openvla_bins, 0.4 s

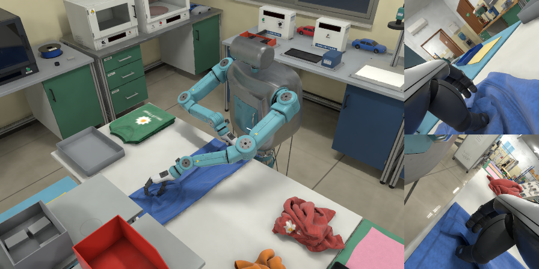R 186 110 1798, 16 85 50, 70 26 -66, 37, tips 15 21 124, 21 72 126, 4 73 125. L -232 275 1592, -35 83 44, 86 10 50, 43, tips 16 -17 124, 21 -74 126, 4 -74 125. Base. Camera 1204, -4 -80 -60

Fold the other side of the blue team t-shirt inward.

121 123 135 139 122 135 97 128 128 128 128 128 128 128 128 128 129 125 125 128 128 128 113 128 125 128 128 128 128 128 128 128 128 128 128
